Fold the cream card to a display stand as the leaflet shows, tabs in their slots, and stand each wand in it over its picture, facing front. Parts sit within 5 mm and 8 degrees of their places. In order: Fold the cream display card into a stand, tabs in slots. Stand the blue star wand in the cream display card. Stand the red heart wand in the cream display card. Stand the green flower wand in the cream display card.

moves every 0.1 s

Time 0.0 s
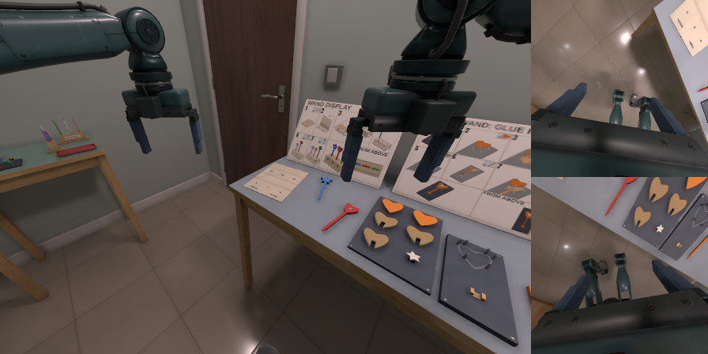C531 R549541316500600500600500498110e609499273 L448546352500600500600500500110e407503290 E500532

hold
B503501500
B512504500
B523509500
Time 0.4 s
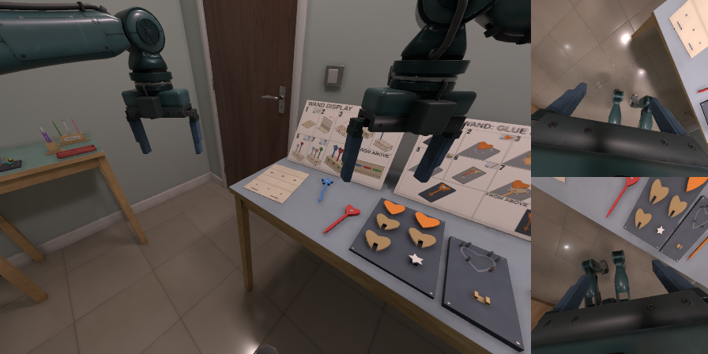C531 R548541316500600501600500498110e610500272 L448546352500600500600500500110e407503289 E500532

B535513501
B544516501
B552519501
B557521501
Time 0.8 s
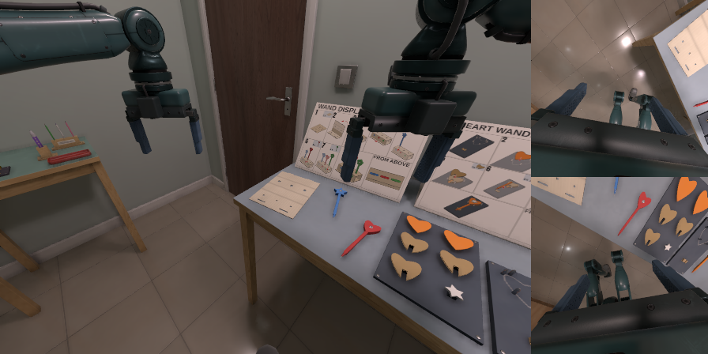C531 R548541316500600501600500498110e611500269 L448546352500600500600500500110e408503287 E500532

B560522501
B560522501
B558521501
B554520501
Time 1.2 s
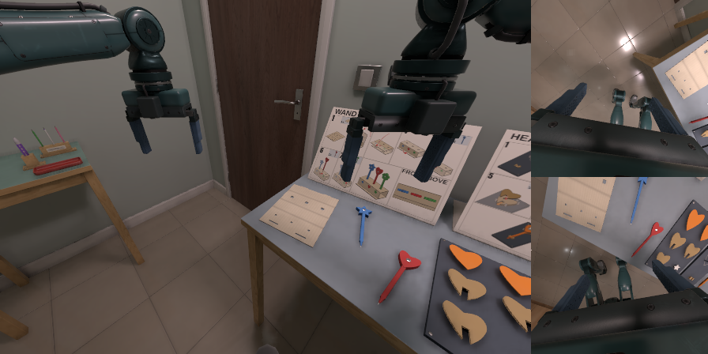C531 R549541316500600500600500498110e611499269 L448546352500600500600500500110e408503287 E500532

B548518501
B540515501
B530511500
B519507500
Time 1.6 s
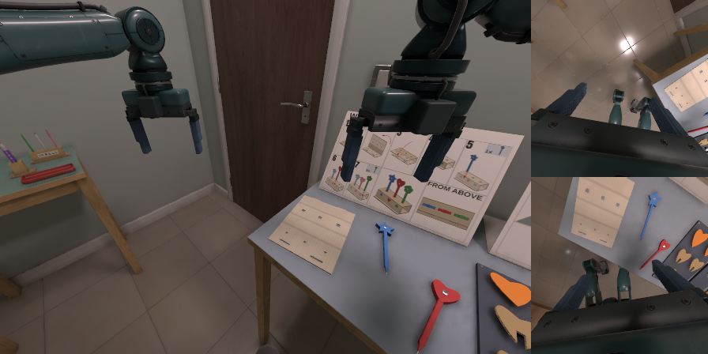C532 R549541316500600500600500498110e610499271 L448546352500600499600500500110e407503288 E500532

hold
hold
hold
hold
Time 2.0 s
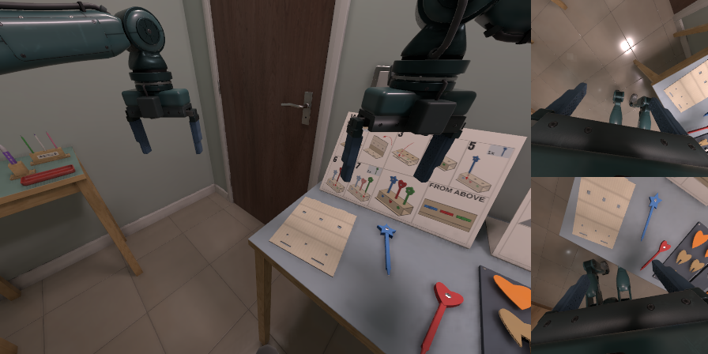C531 R549541316500600500600500498110e609499273 L448546352500600500600500500110e407503290 E500532

hold
hold
hold
R500502503500503500496 L503502500499498499496
R500505507500507500485 L508505499498495498486
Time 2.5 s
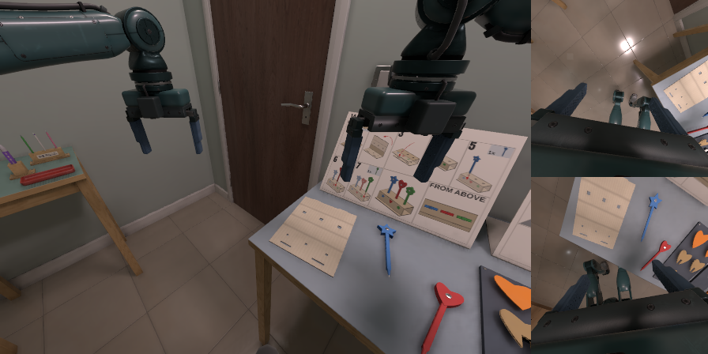C531 R549541316500600500600500497107e609500273 L449547352501600499600499501106e407504290 E500532

R500510514500514500500 L516511498496491495500
R500516521500522500481 L526517497493486492485
R499522529500530500500e489500512 L536524495489479490500
R500526536500536500480e486499515 L545529494485474488481
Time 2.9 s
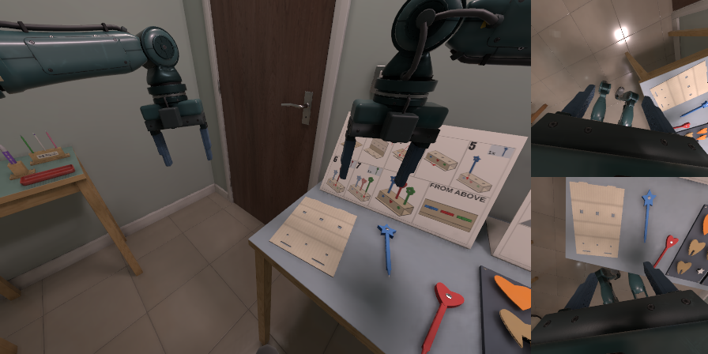C531 R548547325500600500594500466079e606500277 L459553350512599490597490522082e410507294 E500532

R500528540500541500500e483501519 L552533493482471487500
R500530543500544500482e480504522 L557535494479470488480
R500532545500544500500e478507524 L559538493477470489500
R500533546501544500481e477511526 L559539494475471490481e514546523
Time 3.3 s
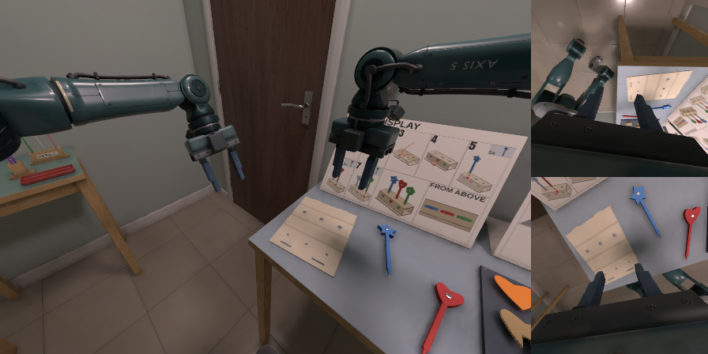C531 R548560343500600499556499417052e598501286 L483569347537589473575489565054e417516302 E500532

R500534546501545500500e479520529 L555539494475474491500e513557523
R500536546501545500480e477525530 L551539495475477493484e516557518
R500537545501543500500e476530530 L544535496479481495500e517550512
R500537544501541500481e474533528 L535532497483485496491e516542507
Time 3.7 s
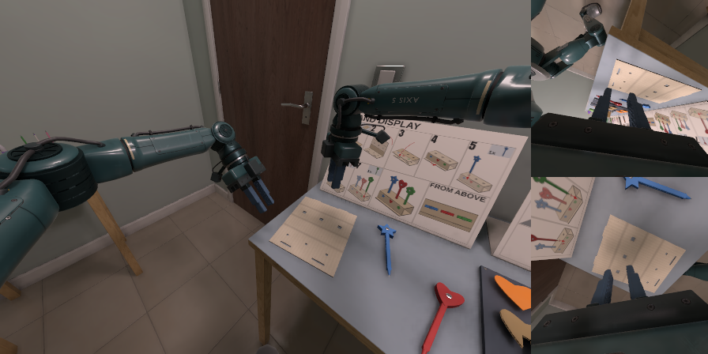C531 R548575362500600500493500400024e588512299 L505585345557572460548511587029e424539310 E500532

R500537539500537500500 L525526498488490497500
R500535534500531500491 L517519499493495498500
R500529526501522500500 L509511500497498499500
R499522518501514500495 L505507499
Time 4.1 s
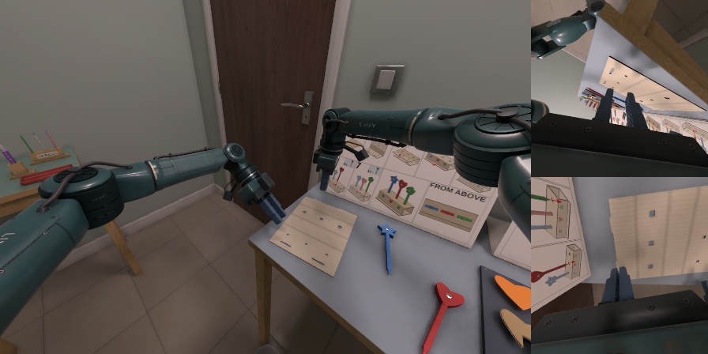C531 R548589376500600499452499412002e576525308 L513593344563565457540521589023e429548312 E500532

R499514511501507500500 L502503500500499500500
R499508506501503500500
hold
hold
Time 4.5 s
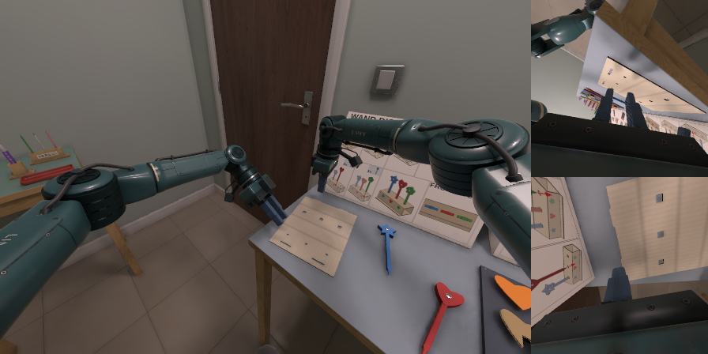C531 R548594380499600500443500418000e573529309 L514594344563565457539521589023e429549312 E500532

hold
hold
hold
R501505501 L501503498
R501510502 L503507497
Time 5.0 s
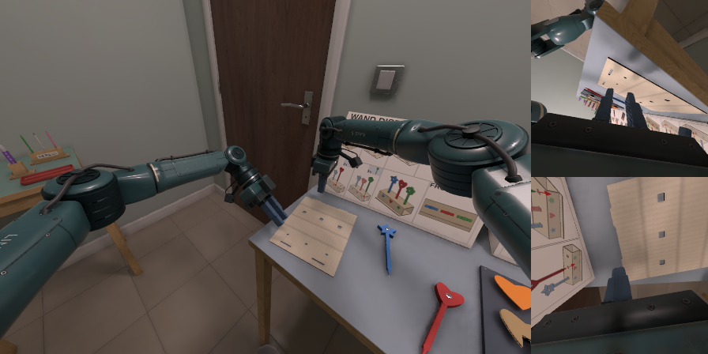C531 R548595380499600500443500417000e573529310 L514595344563565457540521589023e429549312 E500532

R500516503500501499500e497515504 L506513496499501500500
R500519504 L507516495
R501520503 L505516496
R501516503 L503513498
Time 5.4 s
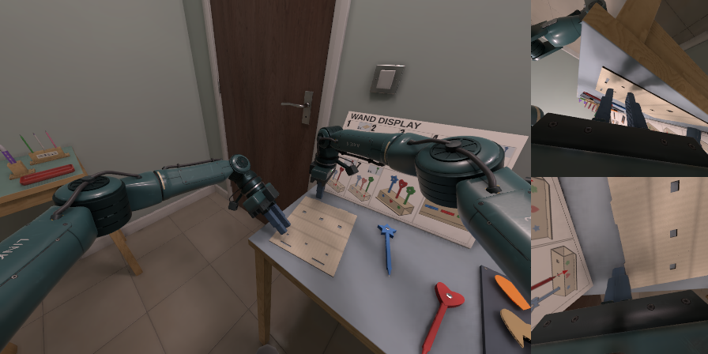C531 R548603382500600500443500418000e571535311 L517601342563564456540522589023e431552312 E500532

R501513501 L501513499
R500512500 L500512500
R500512500 L499513500
R500514500 L499515500
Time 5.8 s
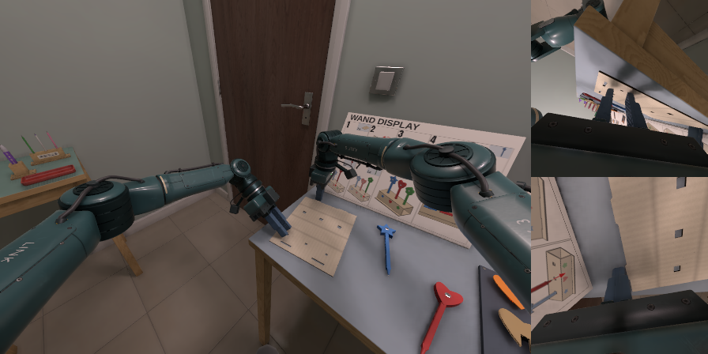C531 R549605383500600501443501418000e571538312 L517603342564563457541520589022e432554313 E500532

R499514498 L499515500
R498514497498500500500
R497513495
R496513494
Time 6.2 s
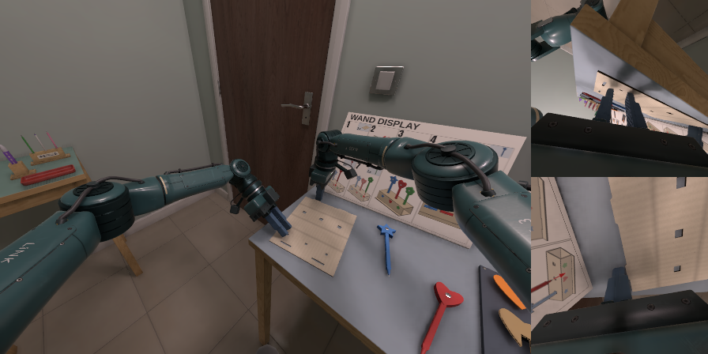C531 R548605383501600502442502418000e571537312 L517603343565563457541519589022e432555312 E500532

hold
R496513494
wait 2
R497509496
R497505498
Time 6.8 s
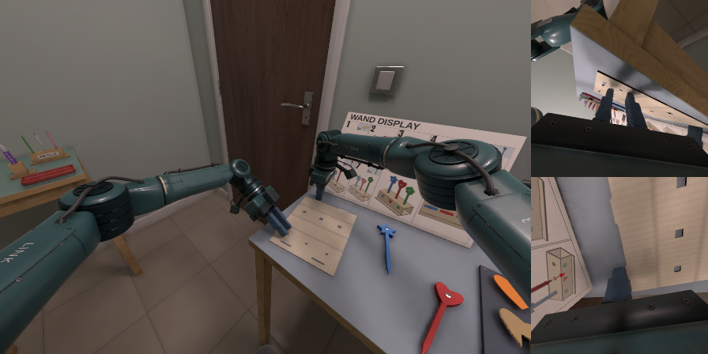C531 R548605383501600502442502418000e571537312 L517603342565563457541519589022e432555312 E500532

R497504499
R497503498
R497502497
R497502497
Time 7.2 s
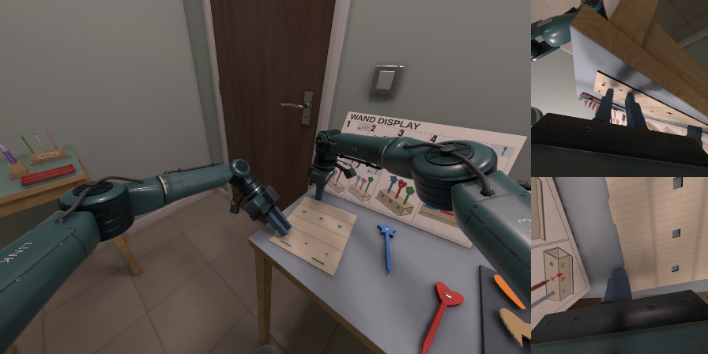C531 R548605382501600500443501418000e571537311 L517603342565563457541519589022e432555312 E500532

hold
R497502498
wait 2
R497500498499499500500
R497498498499497501500
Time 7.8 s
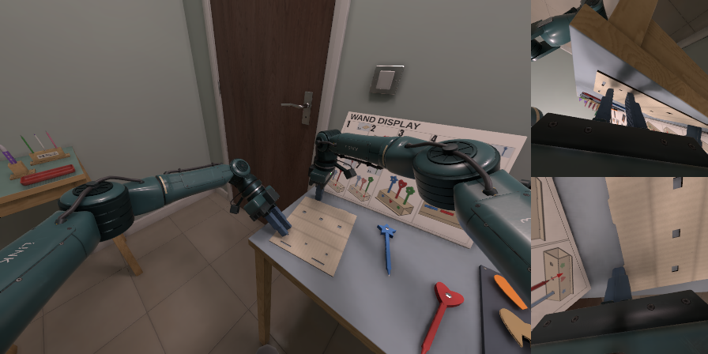C531 R548604382501600501443501418000e571536311 L517603342565563457541519589022e431555312 E500532

R497494498499496502500
R497492498500496503500
R497490498504496508500
R496489497507497514500
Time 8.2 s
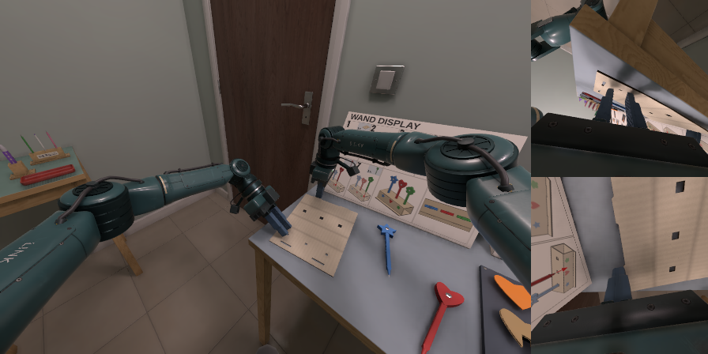C531 R548601382496600504447502415000e576533310 L517603342565562457541519589022e432555312 E500532

R495486495508499517500
R494485494507500517500
R493482493502502515500
R492481491497504513500
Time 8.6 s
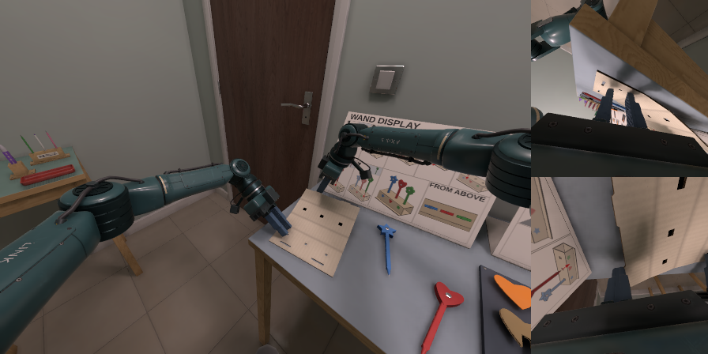C531 R547594380474595515446498416000e591530304 L517603342565563457541519589022e431555312 E500532

R491479489493503510500
R489477488491502508500
R488477486490501507500
R486476483490500507510e499490498
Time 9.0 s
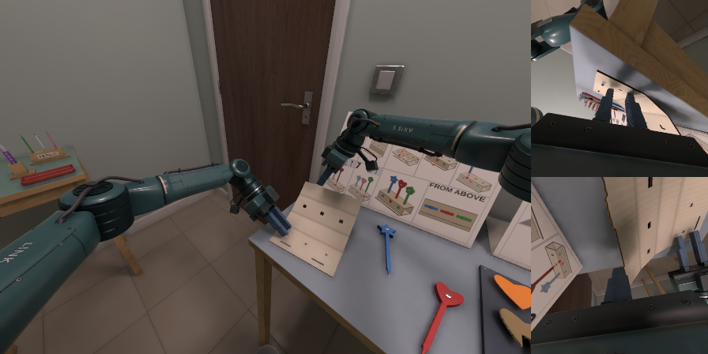C531 R545585377464593508443485419000e593528303 L517603342565563457541519589022e431555312 E500532

R484477481492499506507
R483479480494499504518
R485483481
R487486483498499501525
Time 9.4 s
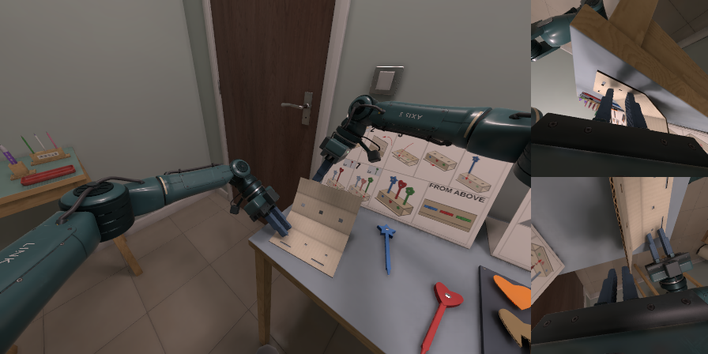C531 R538575368458591499444474421015e595524301 L517603342565563457541519589022e432555312 E500532

R489489486
R491493489499500501520
R491496489
R490498487500500500517
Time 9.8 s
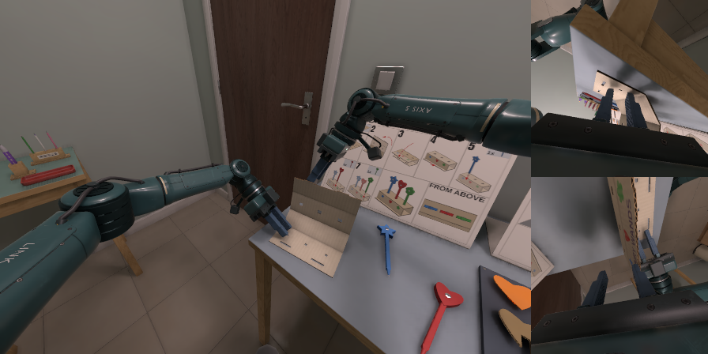C531 R534571362457590499444473421043e597521299 L517603342565563457541519589022e432555312 E500532

R489499485
R488500485499500500517
R488502485
R489503486500500501518
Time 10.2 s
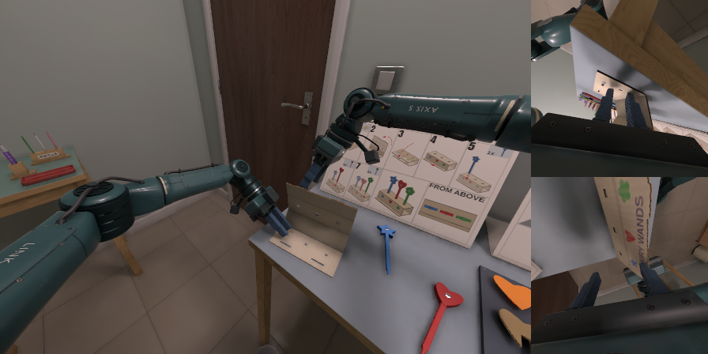C531 R529570355458591498444473421069e599519297 L517603342565563457541519589022e432555312 E500532

R490505486
R490508487500500500518
R490512487e501497498
R490515486499500500514e500498499
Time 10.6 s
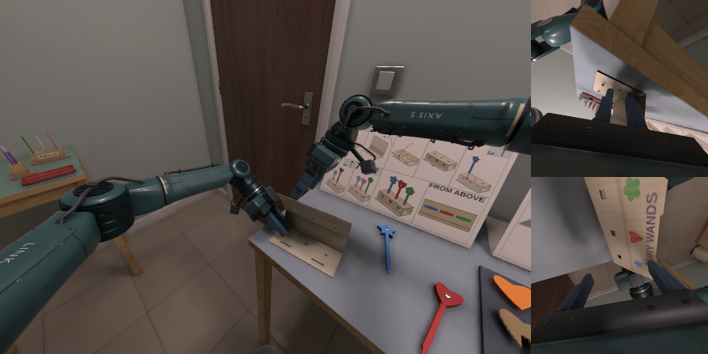C531 R525573349457590499444473421096e600518295 L517603342565563457541519589022e432555312 E500532

R489519485
R490521486500499500503
R492519489
R495515493500500499500
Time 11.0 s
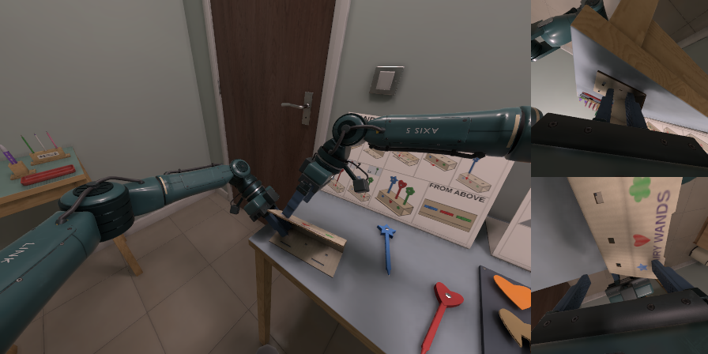C531 R520580343457590498445472421108e601519295 L517603342565563457541519589022e432555312 E500532

R498509497
hold
R500502501
hold
R500503501
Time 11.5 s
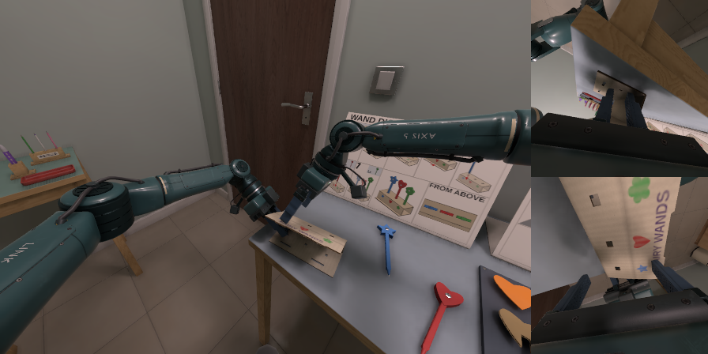C531 R520582341457590498444472422108e601519295 L517603342565563457541519589022e432555312 E500532

R498509498
R496515495
R495519494
R495520494501500499494
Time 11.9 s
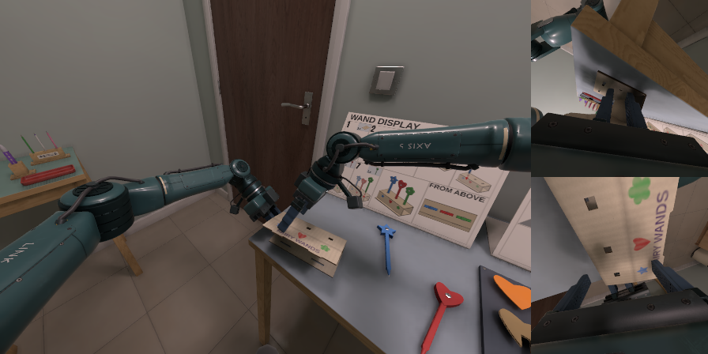C531 R518588339458591499444473421106e600521296 L517603342565563457541519589022e432555312 E500532

R496518495503499498500
R498514497504500498494
R499511498504500497500
R500510500504500496494
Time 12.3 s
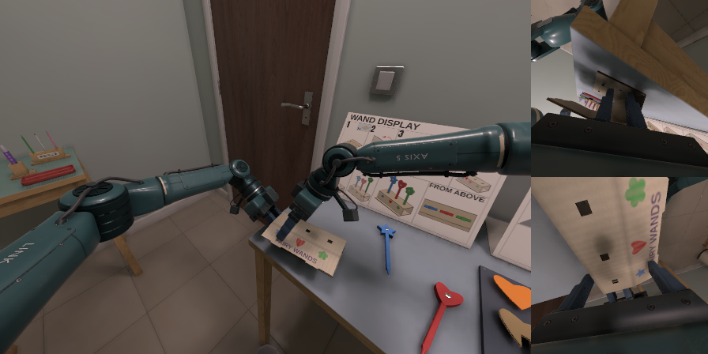C531 R517593338460592504444479420094e600520297 L517603342565562457541519589022e431555312 E500532

R500511501505499496500
R501511501505499496494
R501510502505500495500e491490501
R501510501504500495494e491490501
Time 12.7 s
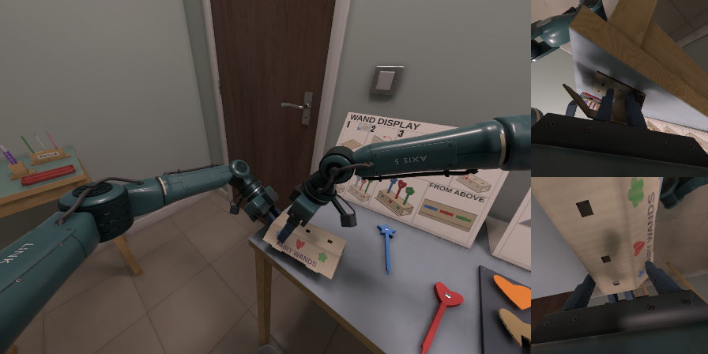C531 R517594338466593512443489419086e597517297 L517603343566562457541518589021e431555312 E500532

R501508502504500496500
R501508502504500497494
R502507502504500496500
R501506502504499496494
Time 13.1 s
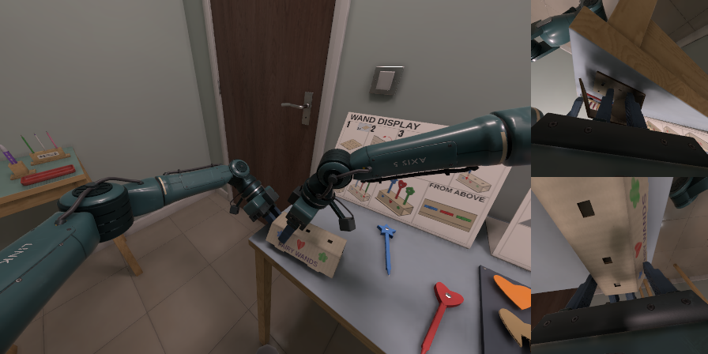C531 R518595339471594518442498418078e595513296 L517603343566562457541519589022e431555312 E500532

R502506503
R501507502501500499494 L499514498499500504500
R501509502500500499500 L499512498502503502500
R500510500499500499495 L499509497506507500500
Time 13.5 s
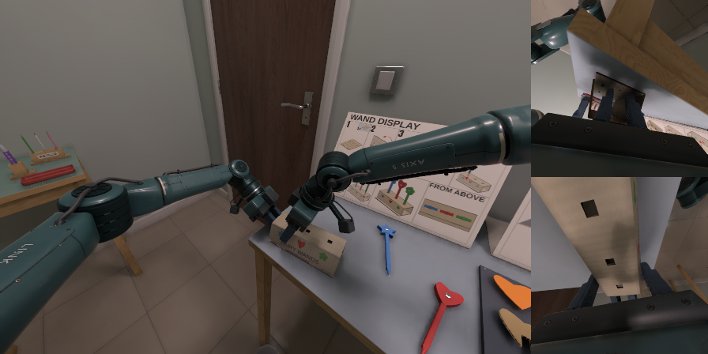C531 R518596340472594521442501418070e594512296 L517603342565562457544515589022e431555312 E500532

R500511500 L498507497508509498500
R500511499 L498505498508509497500
R500511499 L498504499506507498500
R500510499499499500494e501508504 L499504499503504500500
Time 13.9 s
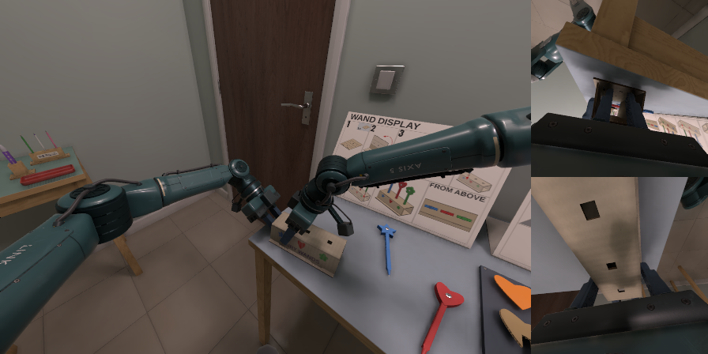C531 R518599340473594521442501418067e593513297 L516603342564563457554503584023e430556311 E500532

R500510500 L499504499501502500500
R500510500
R500509499498500500500
R500509499498500500494
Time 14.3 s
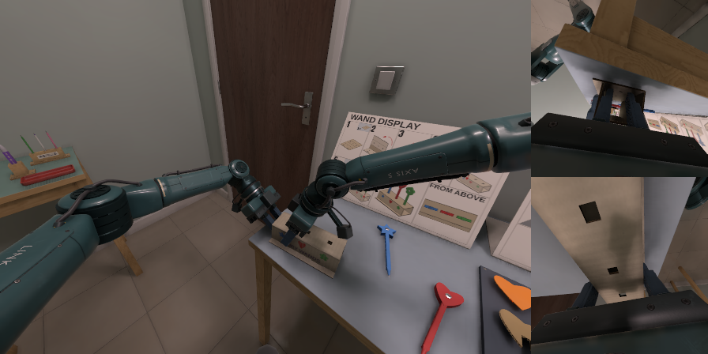C531 R519601340473594521442501418065e594515298 L516604341564563456555502583023e430556311 E500532

R499508499
R499510498499500500494
R499511498
R499511498498500501511
